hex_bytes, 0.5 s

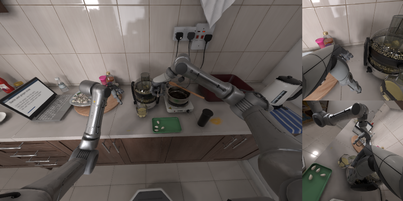R 42 405 478, 0 100 0, -100 0 10, 1, tips 18 38 123, 19 63 124, 7 47 74, -11 45 66. L -208 466 536, 49 86 11, 20 1 -98, 101, tips 9 7 134, 25 -110 136, 6 -110 136, -11 -110 132. Base. Head -3 43. Camera 599, 0 68 73, 100 0 0

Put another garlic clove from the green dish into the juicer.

515A643CB808803A12FFF800800800800800800800800800800800800800800800800800800073800800800800800800800800800800800800800800800800800
